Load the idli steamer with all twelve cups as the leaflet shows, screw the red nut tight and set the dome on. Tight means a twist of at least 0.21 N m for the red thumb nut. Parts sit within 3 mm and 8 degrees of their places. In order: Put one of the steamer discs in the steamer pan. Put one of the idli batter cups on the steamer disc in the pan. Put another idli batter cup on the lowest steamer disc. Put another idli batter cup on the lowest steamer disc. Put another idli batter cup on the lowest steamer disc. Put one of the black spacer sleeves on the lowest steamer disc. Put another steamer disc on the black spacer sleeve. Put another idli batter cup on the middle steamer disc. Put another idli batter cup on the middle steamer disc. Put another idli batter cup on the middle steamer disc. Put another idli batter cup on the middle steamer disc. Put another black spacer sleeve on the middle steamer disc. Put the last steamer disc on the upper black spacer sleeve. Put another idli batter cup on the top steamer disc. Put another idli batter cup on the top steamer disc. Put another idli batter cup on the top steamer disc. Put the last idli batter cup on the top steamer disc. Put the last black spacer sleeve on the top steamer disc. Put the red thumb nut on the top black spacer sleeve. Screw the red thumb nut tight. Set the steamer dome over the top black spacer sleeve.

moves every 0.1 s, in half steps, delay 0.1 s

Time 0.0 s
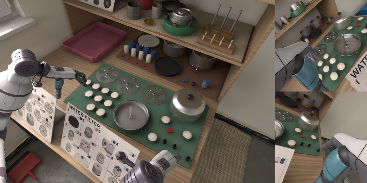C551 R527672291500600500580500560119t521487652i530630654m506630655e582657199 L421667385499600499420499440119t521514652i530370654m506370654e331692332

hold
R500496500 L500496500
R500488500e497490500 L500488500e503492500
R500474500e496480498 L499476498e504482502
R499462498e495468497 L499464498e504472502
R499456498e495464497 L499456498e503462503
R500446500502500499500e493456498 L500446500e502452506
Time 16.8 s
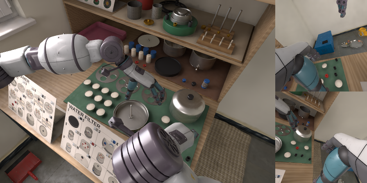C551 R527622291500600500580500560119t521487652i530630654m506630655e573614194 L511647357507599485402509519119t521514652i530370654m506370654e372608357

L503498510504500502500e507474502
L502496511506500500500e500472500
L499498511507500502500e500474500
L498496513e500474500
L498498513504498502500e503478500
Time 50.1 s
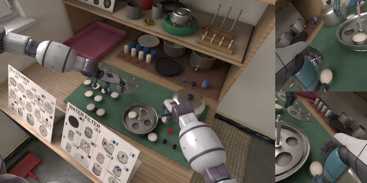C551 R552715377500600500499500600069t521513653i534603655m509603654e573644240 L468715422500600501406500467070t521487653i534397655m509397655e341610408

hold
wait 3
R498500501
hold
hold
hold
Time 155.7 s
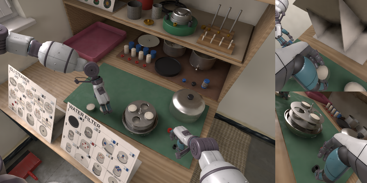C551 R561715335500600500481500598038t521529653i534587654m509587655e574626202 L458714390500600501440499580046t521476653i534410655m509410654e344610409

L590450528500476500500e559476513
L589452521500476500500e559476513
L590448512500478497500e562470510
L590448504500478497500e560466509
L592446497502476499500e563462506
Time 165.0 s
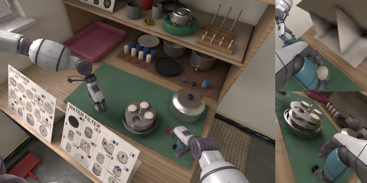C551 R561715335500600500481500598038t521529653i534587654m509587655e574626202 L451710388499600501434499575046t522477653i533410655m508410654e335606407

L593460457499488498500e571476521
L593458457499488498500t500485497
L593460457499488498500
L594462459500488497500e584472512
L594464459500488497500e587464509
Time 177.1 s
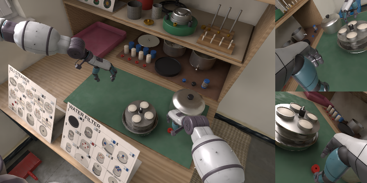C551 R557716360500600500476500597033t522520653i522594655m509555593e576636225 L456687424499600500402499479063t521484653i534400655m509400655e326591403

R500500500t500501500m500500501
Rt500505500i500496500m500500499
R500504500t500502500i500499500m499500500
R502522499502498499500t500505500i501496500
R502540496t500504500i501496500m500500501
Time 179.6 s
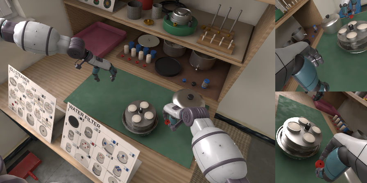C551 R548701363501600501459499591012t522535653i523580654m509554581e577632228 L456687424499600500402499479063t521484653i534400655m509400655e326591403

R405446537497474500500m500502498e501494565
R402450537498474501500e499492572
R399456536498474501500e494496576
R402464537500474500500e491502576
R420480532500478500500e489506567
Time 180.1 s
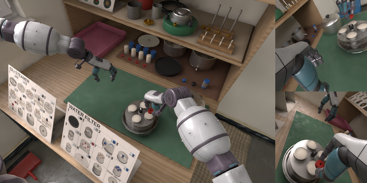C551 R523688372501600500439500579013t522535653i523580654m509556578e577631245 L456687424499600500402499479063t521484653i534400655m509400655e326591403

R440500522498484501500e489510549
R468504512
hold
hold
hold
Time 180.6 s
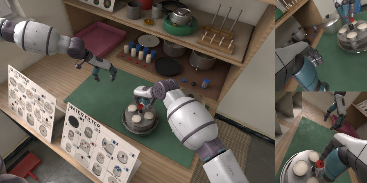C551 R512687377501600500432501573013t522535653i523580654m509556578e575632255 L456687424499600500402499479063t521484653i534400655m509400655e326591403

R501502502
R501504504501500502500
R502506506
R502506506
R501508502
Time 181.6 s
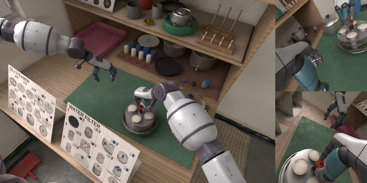C551 R513691378500600501432500573013t522535653i523580654m509556578e574634256 L456687424499600500402499479063t521484653i534400655m509400655e326591403

R500510500
hold
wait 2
Rt501509498i501491498m500500501
Rt500499500i500501500m500500502
Rt499495500i500505500m500500503
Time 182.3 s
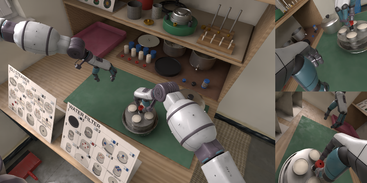C551 R513691378500600501432499573014t522534653i523580654m509556579e574635255 L456687424499600500402499479063t521484653i534400655m509400655e326591403

Rt495496500i505504500m500500503
Rt488500500i512500500m500500503
Rt483506500i517494500m500500503
Rt484510500i515491500
Rt492510500i507491500m500500502
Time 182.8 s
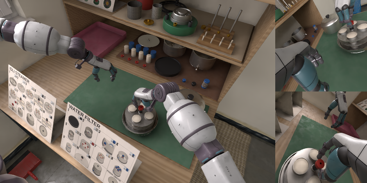C551 R513692378500600501432500573011t505535653i540578655m509556584e574635255 L456687424499600500402499479063t521484653i534400655m509400655e326591403

Rt502511500i499490499
Rt508511499i494489497
Rt510507500i494491498m500500501
hold
Rt509504499i494493497
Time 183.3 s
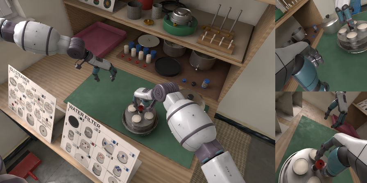C551 R513692378500600501432499573001t506543653i540573655m509556585e574635255 L456687424499600500402499479063t521484653i534400655m509400655e326591403

Rt509504499i493494497m500500501
Rt511504498i492494496
Rt511505498i492494497
Rt512506498i492493497
Rt511507497i493492497
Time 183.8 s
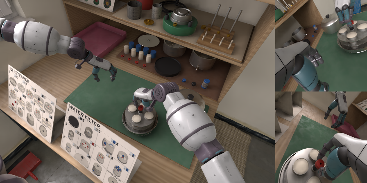C551 R513692378500600501432500573008t513538653i531577655m509556586e574635255 L456687424499600500402499479063t521484653i534400655m509400655e326591403

Rt510508497i495491497
Rt505498500i496501500
Rt502496500i498503500
Rt501495500i499505500
Rt498496500i502504500
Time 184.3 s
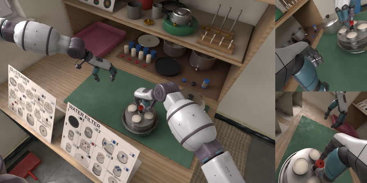C551 R513692378500600501432499573015t521533653i523581655m509556586e574635255 L456687424499600500402499479063t521484653i534400655m509400655e326591403

Rt491499500i509501500
Rt484504500i515496500
Rt482509500i516491500
Rt489510500i511491500
Rt498511500i502491499
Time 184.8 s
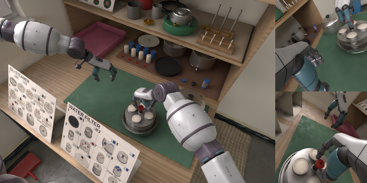C551 R513692378500600501432500573011t504536653i540578655m509556586e574635255 L456687424499600500402499479063t521484653i534400655m509400655e326591403

Rt506511499i495489497
Rt509511499i493489497
Rt509505500i495493498
Ri495494498
Rt510503499i495494497
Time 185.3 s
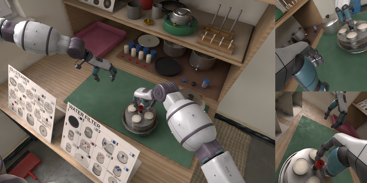C551 R513692378500600501432500573000t506544653i539572655m509556586e574635255 L456687424499600500402499479063t521484653i534400655m509400655e326591403

Rt511503498i494495497
Rt512504498i493494497
Rt513505498i492494497
Rt513506498i492493497
Rt512508497i493492497
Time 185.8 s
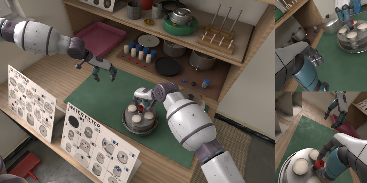C551 R513692378500600501432499573009t514537653i531577655m509556586e574635255 L456687424499600500402499479063t521484653i534400655m509400655e326591403

hold
Rt504498500i497502500
Rt502495500i499505500
Rt500495500i500505500
Rt494498500i506503500
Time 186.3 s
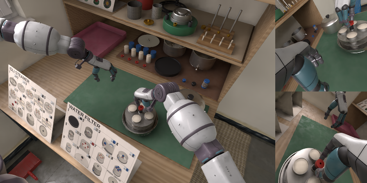C551 R513692378500600501432499573018t521531653i524583654m509556586e574635255 L456687424499600500402499479063t521484653i534400655m509400655e326591403

Rt487503500i513498500
Rt483508500i517493500
Rt485510500i514491500
Rt494510500i506491500
Rt503511499i497490498
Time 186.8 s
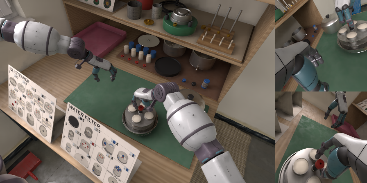C551 R513692378500600501432500573008t502538653i542577655m509556586e574635255 L456687424499600500402499479063t521484653i534400655m509400655e326591403

Rt509511499i493488497
Rt510506500i494491498
R500500500i495492498
Rt509504499i494493497
Rt511504499i493494497
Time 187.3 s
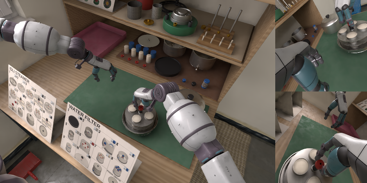C551 R513692378500600501432499573001t506543653i539573655m509556586e574635255 L456687424499600500402499479063t521484653i534400655m509400655e326591403

Rt512504498i492494496
Rt514505498i492494497
Rt513506498i492493497
Rt512508498i493491497
Rt510509497
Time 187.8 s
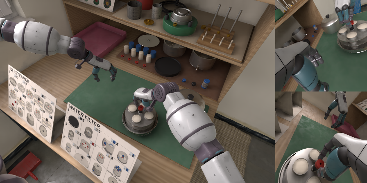C551 R513692378500600501432499573011t517536653i527579655m509556586e574635256 L456687424499600500402499479063t521484653i534400655m509400655e326591403

Rt504498500i496501500
Rt502496500i499504500
Rt501495500i500505500
Rt497496500i503503500
Rt490500500i510500500
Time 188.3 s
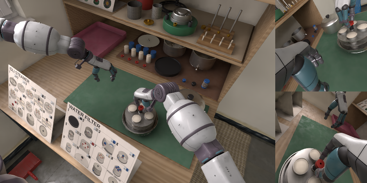C551 R513692378500600501432500573017t521532653i524583655m509556586e574635255 L456687424499600500402499479063t521484653i534400655m509400655e326591403

Rt483505500i515494500
Rt483510500i516491500
Rt490510499i509491499
Rt500511499i501491498
Rt508511499i495489498
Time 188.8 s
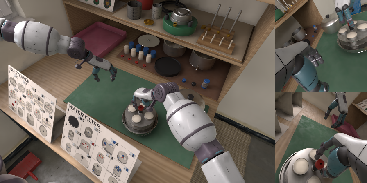C551 R513692378500600501432500573005t502540653i542574654m509556586e574635255 L456687424499600500402499479063t521484653i534400655m509400655e326591403

Rt509510500i494489498
Rt508504500i495493498
Rt509504500i495494498
Rt510503499i494495497
Rt511503499i493495497
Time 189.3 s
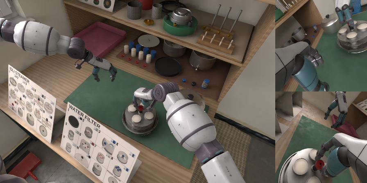C551 R513692378500600501432499573001t507543653i538572655m509556586e574635255 L456687424499600500402499479063t521484653i534400655m509400655e326591403

Rt512504498i492495497
Rt513505498i492494497
Rt512507497i492493497
Rt511508497i494492497
Rt509509497
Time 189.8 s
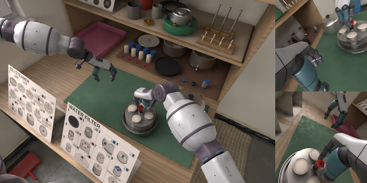C551 R513692378500600501432499573011t517536653i527578654m509556586e574635255 L456687424499600500402499479063t521484653i534400655m509400655e326591403

Rt504497500i498503500
Rt502495500i499506500
Rt499495500i501505500
Rt492498500i507502500
Rt485503500i514497500
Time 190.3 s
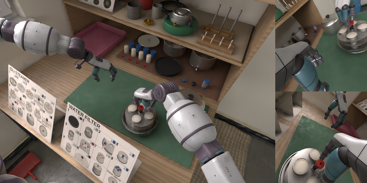C551 R513692377500600501432500573019t521531653i524584654m509556586e574635255 L456687424499600500402499479063t521484653i534400655m509400655e326591403

Rt482509500i516492500
Rt487510500i512491500
Rt496510500i504491499
Rt505511499i497490498
Rt509511499i493489497
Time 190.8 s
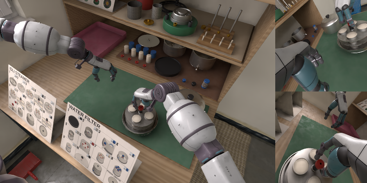C551 R513692378500600501432500573003t502541653i542573654m509556586e574635255 L456687424499600500402499479063t521484653i534400655m509400655e326591403

Rt509506500i494492498
Rt509504500i495493498
Rt510504500i495494498
Rt511504499i494495497
Rt512504498i493495497
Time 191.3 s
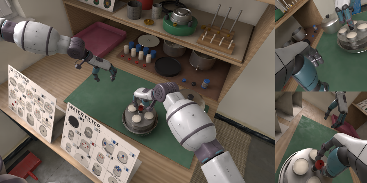C551 R513692378500600501432500573003t508541653i537574655m509556586e574635255 L456687424499600500402499479063t521484653i534400655m509400655e326591403

Rt513505498i492494497
Rt513506497i492493497
Rt513508497i493492497
Rt511509497
Rt505498500i497501500
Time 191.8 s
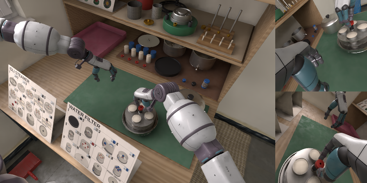C551 R513692378500600501432499573012t519535653i525579654m509556586e574635255 L456687424499600500402499479063t521484653i534400655m509400655e326591403

Rt503496500i499504500
Rt501495500i500505500
R499500498t496497500i505503500
Rt488501500i511499500
Rt482507500i516494500
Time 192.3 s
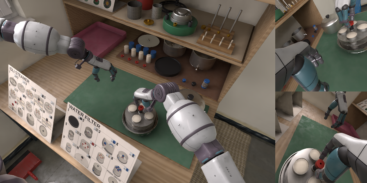C551 R513692377500600501432500573019t517531653i529584654m509556586e574635255 L456687424499600500402499479063t521484653i534400655m509400655e326591403

Rt484510500i515491500
Rt492510500i507491500
Rt502510500i499490499
Rt508511499i494489497
Rt510507500i494491498
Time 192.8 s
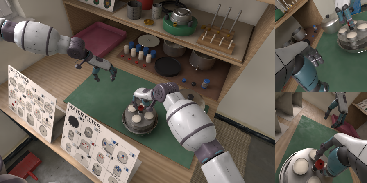C551 R513692378500600501432500573001t504543653i541572654m509556586e574635255 L456687424499600500402499479063t521484653i534400655m509400655e326591403

Rt509505500i495493498
Rt509504500i494493498
Rt510504499i494494497
Rt511505498i493494496
Rt512505497i492494496
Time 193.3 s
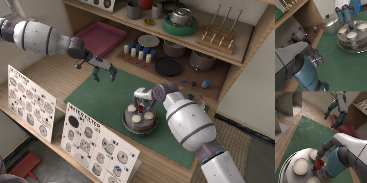C551 R513692378500600501432499573005t509540653i536575655m509556586e574635256 L456687424499600500402499479063t521484653i534400655m509400655e326591403

Rt512506498i492493497
Rt512507497i493492497
Rt510509497i495491497
Rt505498500i496501500
Rt503496500i498503500
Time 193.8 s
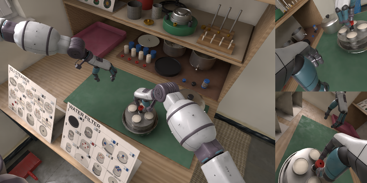C551 R513692378500600501432499573012t521535653i524579654m509556586e574635255 L456687424499600500402499479063t521484653i534400655m509400655e326591403

Rt501495500i499506500
Rt498496500i502504500
Rt491499500i509501500
Rt484505500i515495500
Rt482509500i516491500
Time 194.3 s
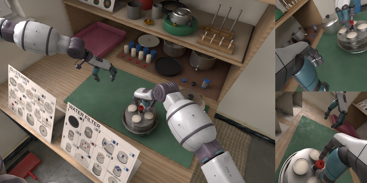C551 R513692378500600501432500573017t513531653i532582655m509556586e574635255 L456687424499600500402499479063t521484653i534400655m509400655e326591403

Rt488510500i510491500
Rt498510500i502491499
Rt507511499i496490498
Rt510511499i494489497
Rt509505500i495493498
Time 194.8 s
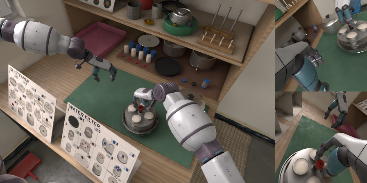C551 R513692378500600501432500573000t506544653i540571654m509556586e574635255 L456687424499600500402499479063t521484653i534400655m509400655e326591403

Rt508504500i495494498
Rt509503499i494495497
Rt510503498i493495497
Rt512504498i492495497
Rt513505498i492494497
